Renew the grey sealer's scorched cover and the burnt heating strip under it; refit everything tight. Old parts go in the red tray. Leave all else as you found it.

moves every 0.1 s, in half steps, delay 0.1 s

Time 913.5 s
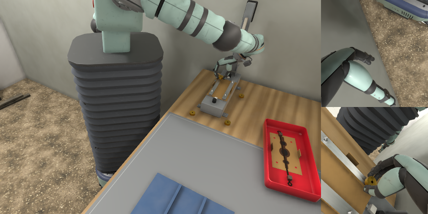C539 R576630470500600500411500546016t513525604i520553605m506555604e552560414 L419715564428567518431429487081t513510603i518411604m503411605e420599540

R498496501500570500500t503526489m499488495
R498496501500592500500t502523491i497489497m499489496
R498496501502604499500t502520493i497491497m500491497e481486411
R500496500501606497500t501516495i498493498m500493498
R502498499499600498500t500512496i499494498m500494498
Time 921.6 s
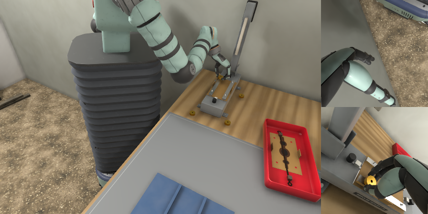C539 R576630470500600500577500437017t514525604i520555605m504555605e523595419 L419715564428567518431429487081t513510603i518411604m503411605e420599540

R499496496500484500500t499500500i501500500m500501500
R499496496500466500500t499499500i500501500m500501500
R499498498500444500500t499499500i500501500m500502500e542464431
R499498498501420502500t500498500i500502500m500503500
R499498496499402503500t500497500i500503500m500503500
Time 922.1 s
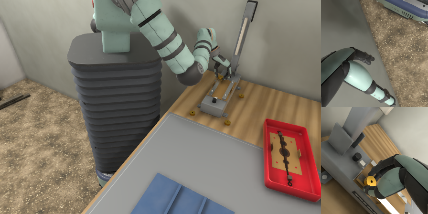C539 R576630470501600500594499465021t514523604i520557605m504557605e528591410 L419715564428567518431429488081t513510603i518411604m503411605e421599540

R499498496501392502500m500502500e547416402
R499498498501388502500t500497500i500501500
R499496498501388502500t499498500m501500500
R497496499501388504500
R497496499501400504500e540408480
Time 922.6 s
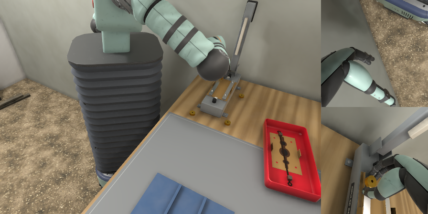C539 R576630470500600499579501562027t513519604i520559605m505559605e539570387 L419715564428567518431429487081t513510603i518411604m503411605e420599539

R500494500503414501500m500501500e549404507
R500494500503422501500
R505496496501430502500
R508494497500434500500e508498518
R503494501502434499500i500501500e491544509
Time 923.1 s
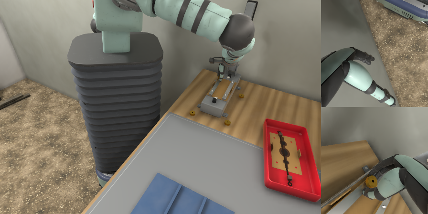C539 R576630470500600499514501599028t513519604i520559605m505560605e551548389 L419715564428567518431429487081t513510603i518411604m503411605e420599539

R496496499503420501500
R497496499501402502500
R499496503501394502500
R499496504500390500500
R499496503500400500500
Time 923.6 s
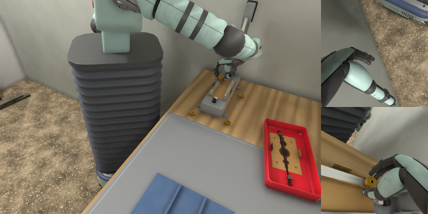C539 R576630470500600500434500575028t513519604i520560605m505560605e551558400 L419715564428567518431429487081t513510603i518411604m503411605e420599539

R498496501499420498500e513494582
R497496499497448499500
R497496499497478499500
hold
hold
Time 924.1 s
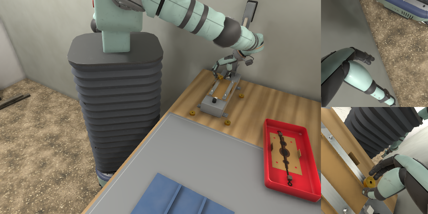C539 R576630470500600500405500532028t513519604i520560605m505560605e553558418 L419715564428567518431429488081t513510603i518411604m503411605e420599540

hold
hold
R499498498500502500500t500505500i500495500m500496500
R499498498500504500500
R497496499500506500500i500495500m500496500
R497496499500510500500t500499500i500499500
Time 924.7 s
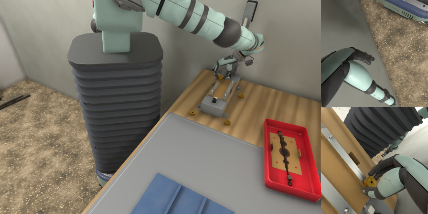C539 R576630470500600500406500534023t513521604i520557605m505557605e553558417 L419715564428567518431429487081t513510603i518411604m503411605e421599540

R497496499500516500500t501515496i499494498m500495498
R497496499500526500500t504534484i497484494m499486493
R497496499500542500500t508546470i496476489m499479488
R498496501502560499500t507543473i497478490
R498496501502582499500t506541474m500479489e489494422
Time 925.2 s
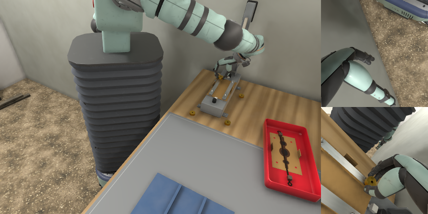C539 R576630470500600499416500554015t513526604i520553604m504555604e553559411 L420715564428567518431429487081t513510603i518411604m503411605e421599540

R498496501499598498500t503538478i497480491m500480491
R503496501499606498500t499534482i502479492m501483493
R504498499500606500500t495529485i504480493m502486494
R504496499502592499500t491525488i503484495m501488495e508440468
R499498498502574499500t490521491i498491497m499490496e513444489
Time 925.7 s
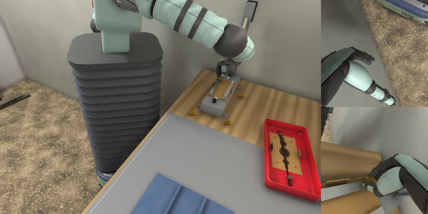C539 R576630470500600498489502599012t521528603i521552605m505554604e549554391 L419715564428567518431429487081t513510603i518411604m503411605e421599540

R497498499503564501500t490514494i498495498m500493497e489504480
R498500501501576502500t492508497i499497499m501495498e454580463
R504500499497596499500t496505498i499500500m501495498
R507498496499606496500t500507498m500492497
R507498496501610496500t502513496i499497499m499488496
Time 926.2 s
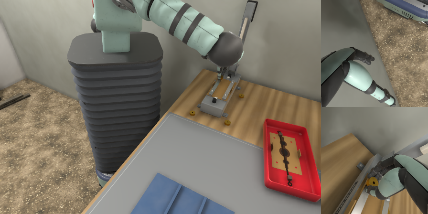C539 R575630470498600499560502580016t509526603i521552604m506558605e544561385 L419715564428567518431429487081t513510603i518411604m503411605e421599540

R505498496499610498500t503522492i498490497m499485494
R503498495497610499500t503530486i497485494m499481491
R503498495497608499500t502530486
R502498493497608499500t501529487i497486495m499482492
R499498492497594499500t501528488i498488496m498484493
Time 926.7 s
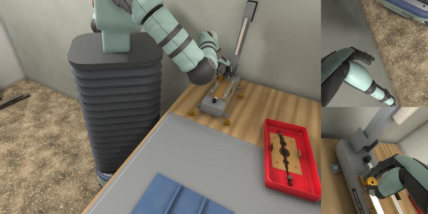C539 R576630471499600501599501490015t512526604i520552604m506556605e533584400 L419715565428567518431429488081t513510603i518411604m503411605e421599540

R496498493497576499500t501526489i498491497m498487495
R496500493497546499500t500522492i498493498m499489496e472524560
R494500494496518501500t499516495i498496499m500491497e491506524
Rt498512497i499497499m500493498
Rt497509498i499497499m499494498
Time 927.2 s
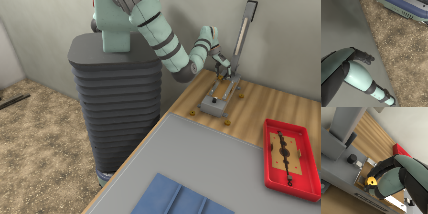C539 R577630471500600500577500437016t513525604i521553605m506556605e523595419 L419715565428567518431429488081t513510603i518411604m503411605e420599539

Rt497507498i499498499m499496498
R496500495500492500500t499503499i500499500m500498499
R496498495500484500500t500501500i499500500m501500500
R496498495500468500500t500499500i500501500m501501500
R497500497498446501500i500501500m500502500
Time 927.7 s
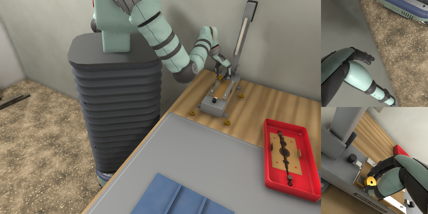C539 R576630470501600500580500440019t514523605i521554606m506556605e524594417 L419715564428567518431429488081t513510603i518411604m503411605e421599539

R497500497499422503500t499499499i500502500m500503500
R497498499501400502500t499497499i500503500m500505500e556424397
R498498501501390502500t499496499i499505499m500503500
R497498499499388503500t499497500i499503500m499501500
R497498499499386503500t499499500
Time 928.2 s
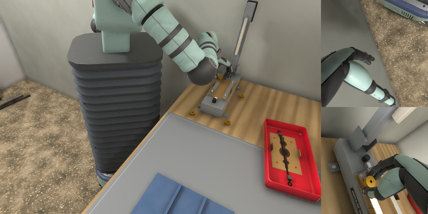C539 R576630470501600500599499511027t513520604i521558605m506560605e536579395 L419715564428567518431429487081t513510603i518411604m503411605e421599540

R496498499501386504500e540406455
R498496501501396504500
R500496500503412501500e548406505
R500496500503420501500
R503494497501428502500e539426535
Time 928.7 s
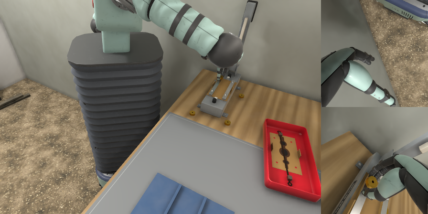C539 R575630470500600499547501588029t513518604i520560606m505560605e546556386 L419715564428567518431429487081t513510603i518411604m503411605e420599539

R508492497500434500500e511490520
R504494499500436500500e492538509
R497498499500426500500
R498496501502408499500
R499496503503394501500
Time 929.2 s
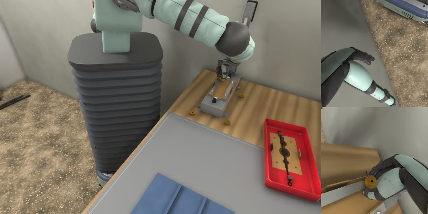C539 R576630469500600499482501598029t513518604i520560606m505560605e550554392 L419715564428567518431429487081t513510603i518411604m503411605e420599540

R499496503501390502500
R499496503498398501500e518500599
R498496501497416499500
R497496499497442499500
R499496496497472499500
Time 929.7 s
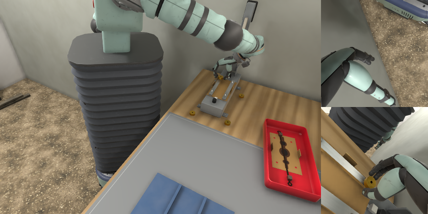C539 R576630470499600501410499544029t513518604i520560606m505560605e553559414 L420715564428567518431429488081t513510603i518411604m503411605e420599539

hold
hold
hold
R498498501500502500500t500504500i500494499m500495500
R498498501500504500500
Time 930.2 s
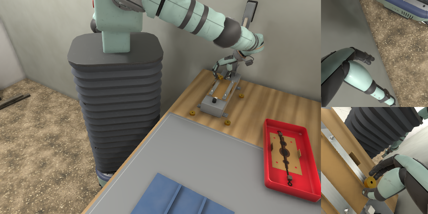C539 R576630470500600500406500533028t513518604i520560606m505560605e553558418 L419715564428567518431429487081t513510603i518411604m503411605e420599539

R497496499499506498500i500495500m500495500
R499496498499510498500t500501500m500497500
R499496498500518500500t502518495i499492498m500492497
R499496498500526500500t504535484i498483493m499484492
R499498498502542499500t506542475i497478489m499479488
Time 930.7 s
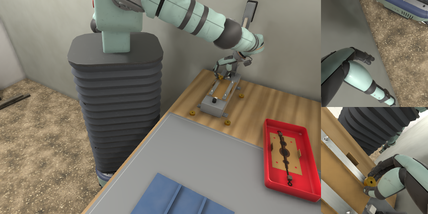C539 R576630470500600499410500544017t512524604i520553605m505554605e553558415 L419715564428567518431429487081t513510603i518411604m503411605e420599539

R497498499502560499500t506538479i497481491m499481490e493496441
R497496499500582500500t506536480i497479491
R497496499500598500500t505536481
R497498497500604500500t506531485i495485494m497483492e485476418
R499498496499604498500t508525490i494490497m496486495
